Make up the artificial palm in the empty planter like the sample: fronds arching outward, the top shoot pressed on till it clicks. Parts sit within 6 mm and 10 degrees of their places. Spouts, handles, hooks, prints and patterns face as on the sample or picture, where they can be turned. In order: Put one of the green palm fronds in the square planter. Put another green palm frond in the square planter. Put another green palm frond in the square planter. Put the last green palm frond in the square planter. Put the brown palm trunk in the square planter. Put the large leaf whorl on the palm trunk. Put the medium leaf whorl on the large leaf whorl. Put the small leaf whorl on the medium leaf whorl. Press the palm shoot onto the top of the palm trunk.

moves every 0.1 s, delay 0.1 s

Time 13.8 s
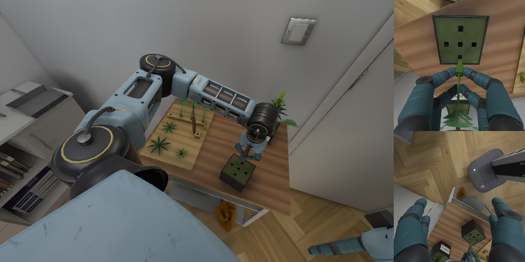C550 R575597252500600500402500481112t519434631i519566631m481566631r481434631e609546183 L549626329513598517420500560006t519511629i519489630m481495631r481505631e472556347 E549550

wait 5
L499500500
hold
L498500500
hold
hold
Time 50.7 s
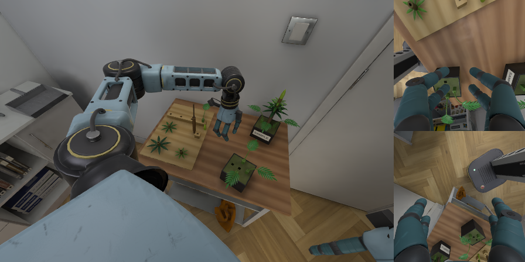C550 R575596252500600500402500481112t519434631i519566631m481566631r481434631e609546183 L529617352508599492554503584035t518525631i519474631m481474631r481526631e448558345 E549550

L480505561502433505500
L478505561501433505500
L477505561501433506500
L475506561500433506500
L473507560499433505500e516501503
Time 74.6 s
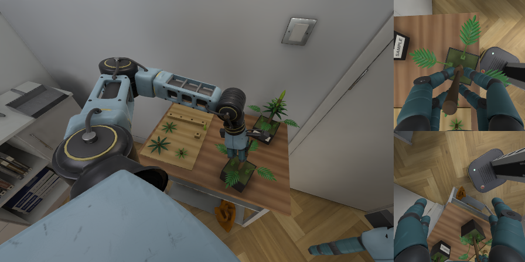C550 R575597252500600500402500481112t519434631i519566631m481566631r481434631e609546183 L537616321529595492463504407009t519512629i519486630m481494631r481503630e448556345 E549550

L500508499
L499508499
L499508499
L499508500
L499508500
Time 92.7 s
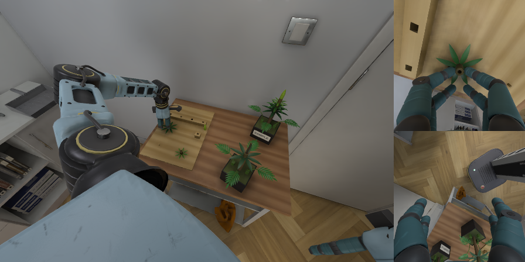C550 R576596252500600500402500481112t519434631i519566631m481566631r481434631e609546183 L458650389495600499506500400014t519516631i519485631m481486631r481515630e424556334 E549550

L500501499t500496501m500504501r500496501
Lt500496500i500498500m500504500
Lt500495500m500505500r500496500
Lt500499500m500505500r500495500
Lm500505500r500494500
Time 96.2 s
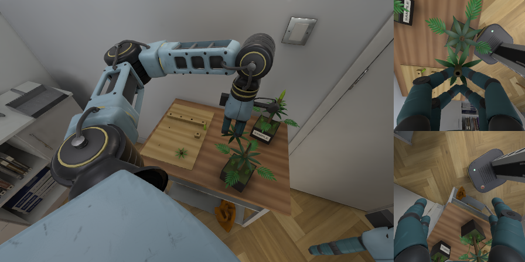C550 R575596252500600500402500481112t519434631i519566631m481566631r481434631e609546183 L527587324495600501474500403007t519509630i519486630m481496630r481506630e459547347 E549550

L511502494
hold
hold
hold
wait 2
L499500499
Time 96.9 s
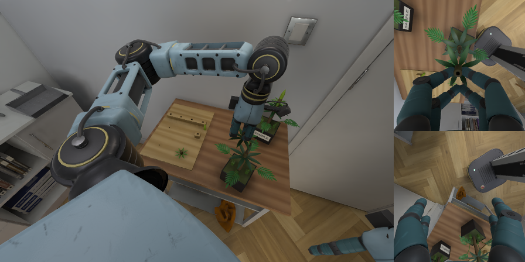C550 R575596252500600500402500481112t519434631i519566631m481566631r481434631e609546183 L531588322495600501474500403007t519509630i519486630m481496630r481506630e462547347 E549550

L498501500
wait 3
L499499499
hold
hold
L507501496502500500500
L514502493503500500500
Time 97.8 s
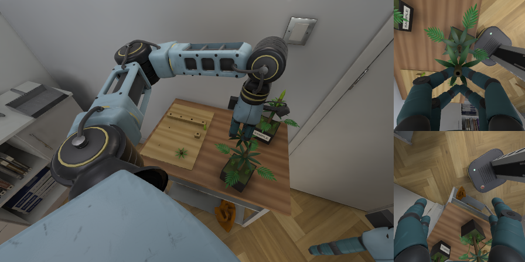C550 R575596252500600500402500481112t519434631i519566631m481566631r481434631e609546183 L530588323495600501474500403007t519509630i519486630m481496630r481506630e462547347 E549550

L519504491503500500500
L519506491503500500500
L513508494
L507509496
L502507498
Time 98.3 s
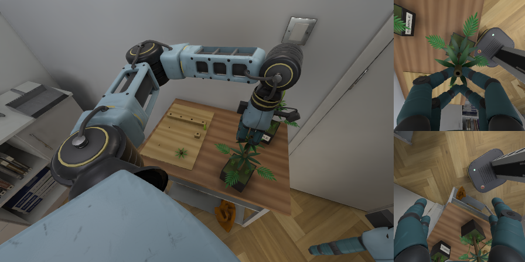C550 R575596252500600500402500481112t519434631i519566631m481566631r481434631e609546183 L536590320495600504474503403007t519509630i519486630m481496630r481506630e470548347 E549550

hold
hold
hold
hold
L499507500e499499500
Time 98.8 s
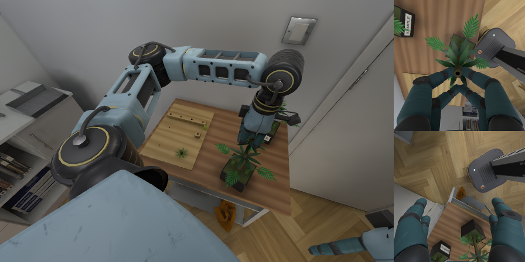C550 R575596252500600500402500481112t519434631i519566631m481566631r481434631e609546183 L537592320495600505474503403007t519509630i519486630m481496630r481506630e470548347 E549550

L498515500500500499500
L498525500
L498532500
L498530499500500499500
L499525499t499482491i500529483
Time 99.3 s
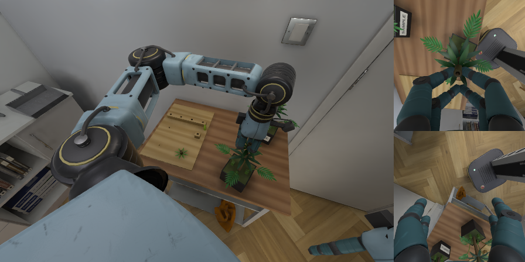C550 R575597252500600500402500481112t519434631i519566631m481566631r481434631e609546183 L537601320496600505474503403007t519509630i519486630m481496630r481506630e469551347 E549550

L499518499
L499513499
L499508500
hold
L499502499
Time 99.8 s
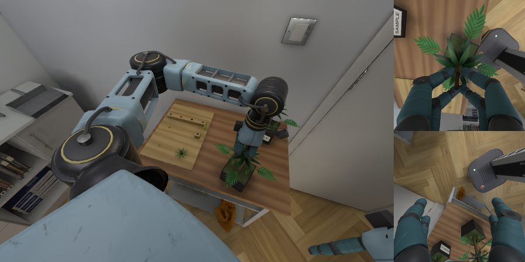C550 R575597252500600500402500481112t519434631i519566631m481566631r481434631e609546183 L537606320497600505474504403007t518509630i519486630m481496630r481506630e468553347 E549550

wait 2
L499501500t500486493i500522488m500521487r500479487
L499500500t500495498i500508497m500508496r500492496
Lt500501500i500499500m500499500r500501500
L499498499t500503500i500497500m500497500r500503500
L498492499t500505500i500496500m500495500r500505500
L494484500t500516500i500485500m500482500r500515500
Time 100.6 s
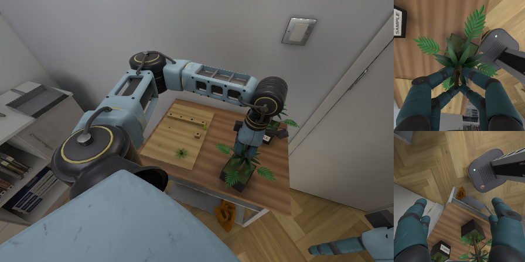C550 R575597252500600500402500481112t519434631i519566631m481566631r481434631e609546183 L537606320497600505474504403012t518512630i519483630m481494630r481509630e468553347 E549550

L483474504i500486501m500483501r500515501
L469472508t500505501i500495501m500490501r500508501
L454485515500497500500t500501500i500500501m500494500r500506500
L444505522499494501500i500504500m500497500
L438523526499490501500i500503500
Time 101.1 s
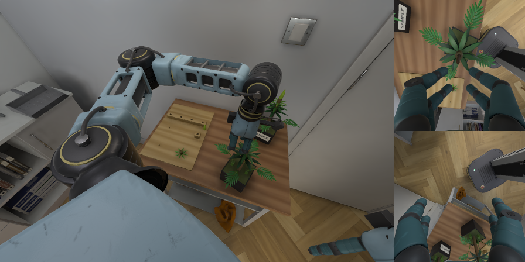C550 R575597252500600500402500481112t519434631i519566631m481566631r481434631e609546183 L527598323497600505475504403033t518523631i519474631m481478631r481522631e455551347 E549550

L436534528499489501500
L436540528499488501500
L437542527499489501500
L438543527499489501500
L439544527499489501500
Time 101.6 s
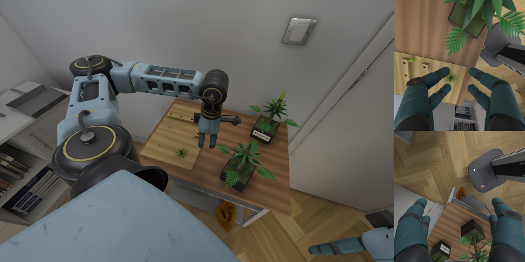C550 R576597252500600500402500481112t519434631i519566631m481566631r481434631e609546183 L504612334496600502490501401032t518524630i519476631m481476631r481524631e427553337 E549550

L439545526499488501500
L441547525500489501500e464494469
L448549522500490501500e475496478
L459549517500492501500e487499487
L473544511500494501500e497501497
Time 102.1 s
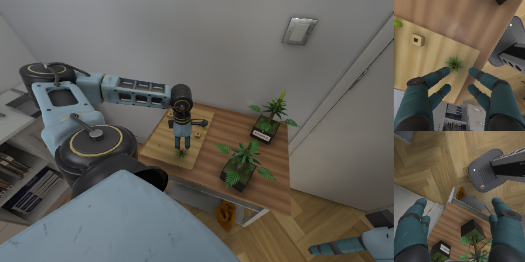C550 R576596252500600500402500481112t519434631i519566631m481566631r481434631e609546183 L482630345495600500505500400031t518524630i519476631m481476631r481524631e414551326 E549550

L485535505
L494522501
hold
hold
hold
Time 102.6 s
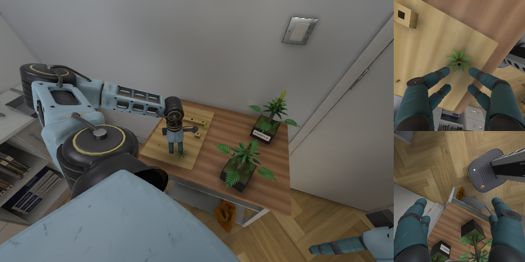C550 R576596252500600500402500481112t519434631i519566631m481566631r481434631e609546183 L477641347494600499509500400031t518524630i519476631m481476631r481524631e415551327 E549550

L500500499
hold
Lt501497500i500504500m500503500r500497500
L500505499t500496499i500508498m500508498r500492498
L500510499t500497500i500503500m500503500r500497500
L500516500t500494499i500510497m500511497r500490497
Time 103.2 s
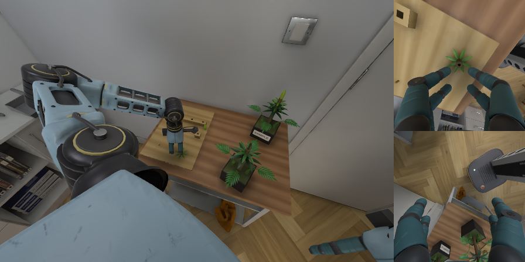C550 R576596252500600500402500481112t519434631i519566631m481566631r481434631e609546183 L477642347494600499509500400024t518521630i519480630m481480630r481520630e415552327 E549550

L500519500501500499500t500502501i500499501m500499501r500501501
L500518500t500495499i500509498m500509498r500491498
L499515499t500498501i500501502m500502502r500499502
L499511499i500502501
L500507499t500498501i500502501m500502501r500499501
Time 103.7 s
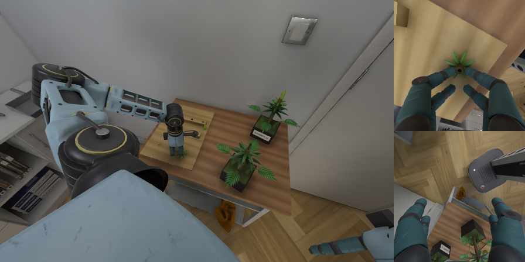C550 R576596252500600500402500481112t519434631i519566631m481566631r481434631e609546183 L477649347495600500509500400014t518517630i519486630m481487630r481514630e418553329 E549550

L500503499500500500500t500496501i500504501m500504501r500497501
L500501499t500496500m500505500r500496500
Li500499500m500505500r500496500
Lt500501500m500506500r500495500
Lm500505500r500495500
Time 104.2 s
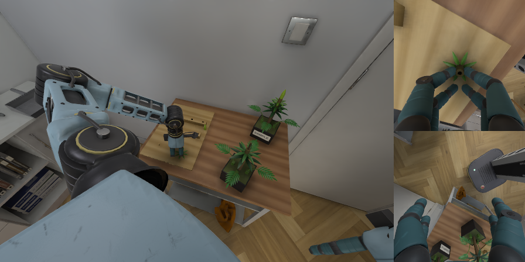C550 R576596252500600500402500481112t519434631i519566631m481566631r481434631e609546183 L477650347495600500509500400011t518514631i519486632m481491631r481511631e418553330 E549550

Lr500495500
Lr500495500
Lt500491497i500511496m500512494r500489495
Lt500494499i500505500m500502499r500496499
Lt500498499i500502499m500504498
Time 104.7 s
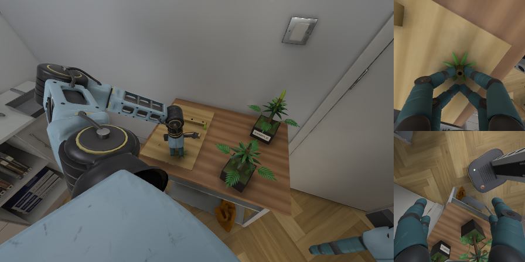C550 R576596252500600500402500481112t519434631i519566631m481566631r481434631e609546183 L477651347495600500509500400010t518513631i519487631m481495631r481507631e418553330 E549550

Lt500492496i500514494m500515492r500485492
Lt500484492i500526486m500526484r500474484
L500498499t500480490i500530482m500531479r500469479
L500491499
L501481498500501500500
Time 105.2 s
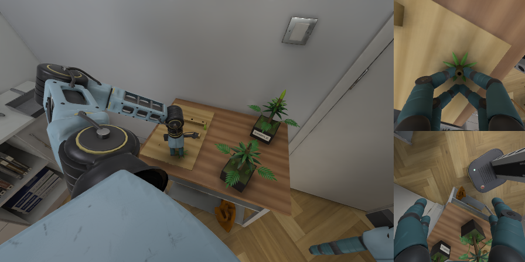C550 R576596252500600500402500481112t519434631i519566631m481566631r481434631e609546183 L477650347495600500509500400007t518512630i519488630m481496631r481505631e418553330 E549550

L508465495500503500500t500482491
L517451491500505500500
L526440488500507500500
L532434484500508500500
L537432482500509500500
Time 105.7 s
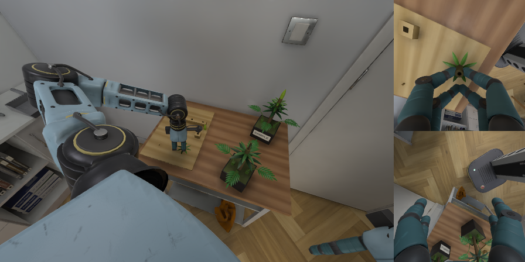C550 R576596252500600500402500481112t519434631i519566631m481566631r481434631e609546183 L483632344495600500502500400007t518512630i519488630m481496631r481505631e416551328 E549550

L540431480500510500500
L543432479500510500500
L545434478500510501500
Re499500500 L548436476500510501500e546497532
L550439475499510500500
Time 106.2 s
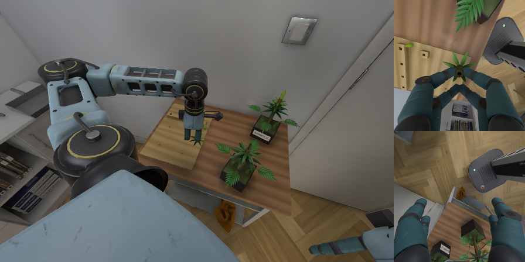C550 R576596252500600500402500481112t519434631i519566631m481566631r481434631e609546183 L500607337495600501489501401007t518512630i519488630m481496631r481505631e426552336 E549550

L554442473499510500500
L556448472500510500500
L558459471500509500500e574485522
L557472472500508500500
L548486477500506500500
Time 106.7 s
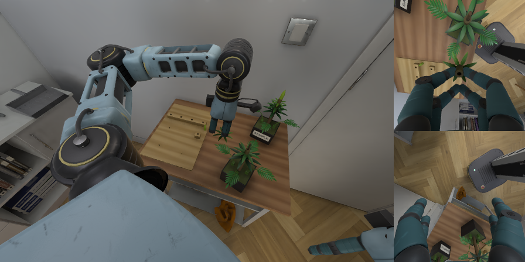C550 R575597252500600500402500481112t519434631i519566631m481566631r481434631e609547183 L521589327495600501477500403007t518512630i519488630m481496631r481505631e451548346 E549550

L536497483
L522502490
L511503495
hold
hold
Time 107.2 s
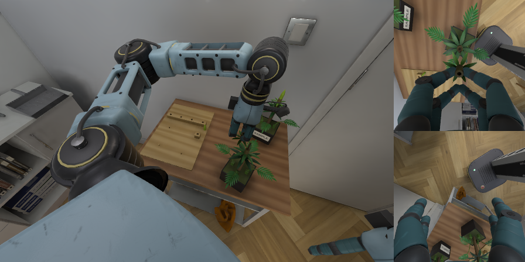C550 R575597252500600500402500481112t519434631i519566631m481566631r481434631e609547183 L530588323495600502474500403007t518512630i519488630m481496631r481505631e462547347 E549550

L500500499
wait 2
L507501496501498499500
L514502494502496499500
L519505492502495499500
L519506493502495500500
